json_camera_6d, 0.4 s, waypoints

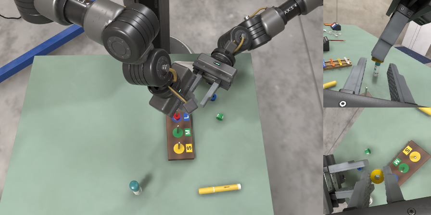R 70 -6 728, 47 34 81, -52 85 -6, 21. L 90 -24 754, -55 78 -30, -83 -47 31, 35. Camera 879, -4 -42 -91
{"right": {"position": [0.070, -0.006, 0.728], "rotation": [0.714, 0.393, -0.580, -0.518, 0.853, -0.060], "gripper": 0.021}, "left": {"position": [0.090, -0.024, 0.754], "rotation": [-0.097, -0.417, -0.904, -0.827, -0.472, 0.306], "gripper": 0.035}}

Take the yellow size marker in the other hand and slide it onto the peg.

{"right": {"position": [0.062, 0.031, 0.754], "rotation": [0.672, 0.449, -0.589, -0.634, 0.760, -0.144], "gripper": 0.016}, "left": {"position": [0.141, -0.074, 0.773], "rotation": [-0.096, -0.424, -0.901, -0.828, -0.469, 0.309], "gripper": 0.055}}
